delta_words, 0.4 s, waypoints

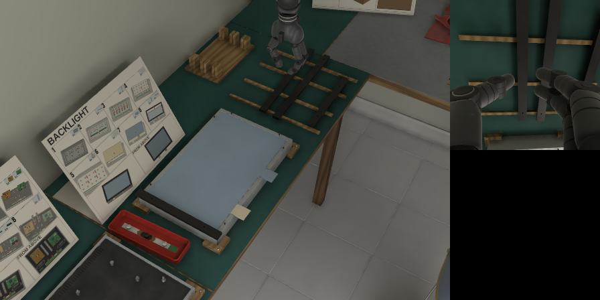R 216 1204 1515, 6 100 -3, 83 -7 -56, 33, tips 0 -28 177, 15 27 178, -15 27 178. Base. Camera 1304, 0 74 68, 100 0 0

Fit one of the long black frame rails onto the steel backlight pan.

R right 13 down 41 away 24 ccw 4 close 1t500500500i500500500m500500500 B500500500
